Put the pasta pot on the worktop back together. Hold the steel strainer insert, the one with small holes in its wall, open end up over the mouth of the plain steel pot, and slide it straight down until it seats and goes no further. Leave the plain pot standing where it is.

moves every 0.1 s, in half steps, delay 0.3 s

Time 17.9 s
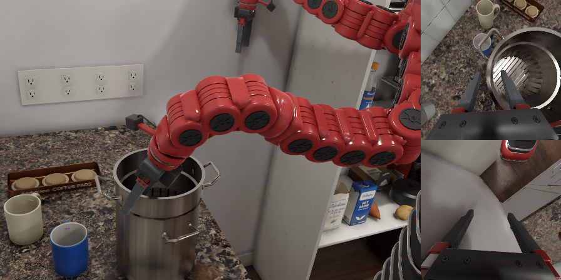C530 R541623632500600500462500408080e572555593 L476640424461590519542498591046e549589425

L535422467516510526500
L534436460519510533500
L532450459519512533500
L524458467516510530500
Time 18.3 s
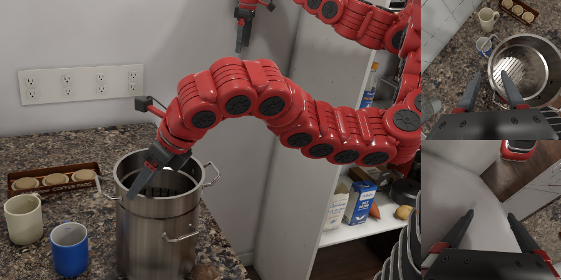C530 R541623632500600500462500408080e572555593 L479628422458589520543499590046e549586426

L519468475513508522500
L513478484509504515500
hold
hold
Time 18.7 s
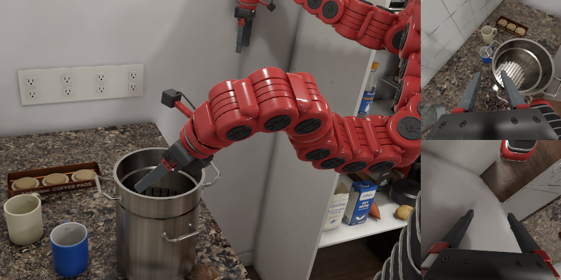C530 R542623632500600500462500408080e572555594 L484619416445578531548499588046e556590419

hold
hold
L504496501
hold
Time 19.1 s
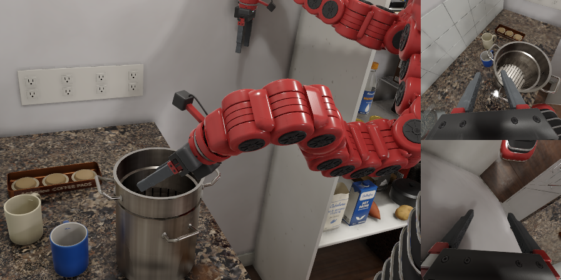C530 R541623632500600500462500408080e572555594 L485617414441573535550498587046e559591416

hold
hold
hold
hold
